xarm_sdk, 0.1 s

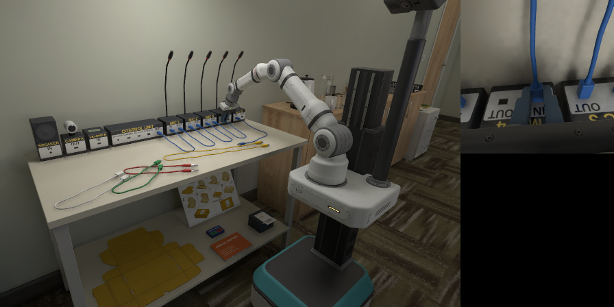R -20 -772 843, 0 -43 -90, 100 0 0, 15. Base. Camera 1000 507 1301, -60 -70 -38, -77 63 3
arm.set_servo_cartesian([-19.9, -771.7, 843.3, 179.9, 25.7, 90.0])
arm.set_gripper_position(114)
base.move(0.0, 0.0, 0.0)

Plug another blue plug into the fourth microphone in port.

arm.set_servo_cartesian([-20.2, -770.4, 843.1, 179.9, 25.6, 89.9])
arm.set_gripper_position(214)
